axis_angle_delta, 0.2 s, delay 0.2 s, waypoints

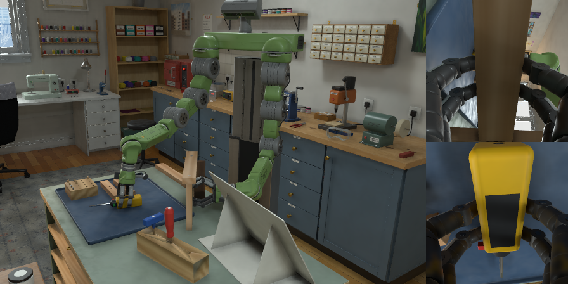R 659 -204 25, 15 -8 -98, 57 82 2, 34, tips 18 -22 143, 18 29 145, -18 29 145, -18 -21 144. L 526 68 97, 65 -76 -2, 2 -1 100, 42, tips 18 31 144, 18 -27 144, -18 -28 144, -18 31 144. Base. Camera 1688 1002 747, -78 -56 -28, -58 81 2

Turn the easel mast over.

right position: 0.0 0.1 -0.1; gripper: 3.0; thumb: 0.0 -0.1 0.0; index: 0.0 0.0 0.0; middle: 0.0 0.0 0.0; ring: 0.0 -0.1 0.1
left position: 0.0 0.1 -0.1; rotation: 0.33 0.62 0.71 0.6; gripper: 2.8; thumb: 0.0 -4.9 -2.7; index: 0.4 5.9 -4.5; middle: 0.4 5.9 -3.9; ring: 0.4 -6.2 -4.5
base: 0.0 0.0 0.0
